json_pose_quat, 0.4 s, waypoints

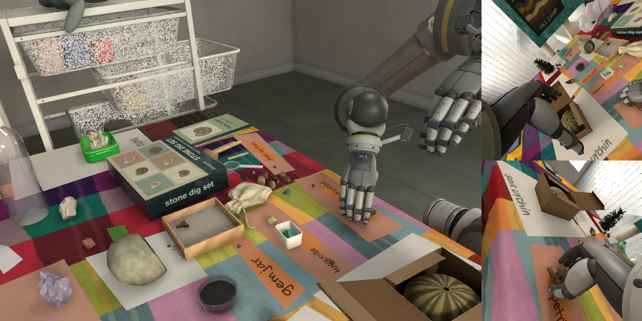R 591 -125 16, 1 0 -100, 77 63 0, 43, tips 13 15 104, 18 69 105, 3 72 105, -10 71 102, -23 73 92. L 597 24 234, 0 0 -100, -100 0 0, 81, tips 13 10 103, 18 -89 104, 3 -90 105, -11 -90 102, -24 -88 86. Camera 1080 311 475, -40 -79 -47, -86 50 -9
{"right": {"position": [0.591, -0.125, 0.016], "rotation": [0.003, 0.427, 0.904, 0.001], "gripper": 0.043, "thumb": [0.013, 0.015, 0.104], "index": [0.018, 0.069, 0.105], "middle": [0.003, 0.072, 0.105], "ring": [-0.010, 0.071, 0.102], "little": [-0.023, 0.073, 0.092]}, "left": {"position": [0.597, 0.024, 0.234], "rotation": [0.000, 0.707, -0.707, 0.000], "gripper": 0.081, "thumb": [0.013, 0.010, 0.103], "index": [0.018, -0.089, 0.104], "middle": [0.003, -0.090, 0.105], "ring": [-0.011, -0.090, 0.102], "little": [-0.024, -0.088, 0.086]}}

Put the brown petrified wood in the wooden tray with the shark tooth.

{"right": {"position": [0.590, -0.125, 0.016], "gripper": 0.038, "index": [0.018, 0.065, 0.105], "middle": [0.003, 0.066, 0.105], "ring": [-0.010, 0.066, 0.102], "little": [-0.023, 0.067, 0.092]}}
